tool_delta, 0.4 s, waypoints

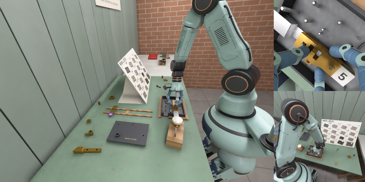R 231 493 673, -6 94 -35, 10 35 93, 38, tips 0 -27 147, 23 14 147, -23 14 147. Base. Camera 524, -3 49 87, 100 6 0

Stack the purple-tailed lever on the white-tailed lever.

R502491478500499499501t500500500i500500500m500499500 B500500500
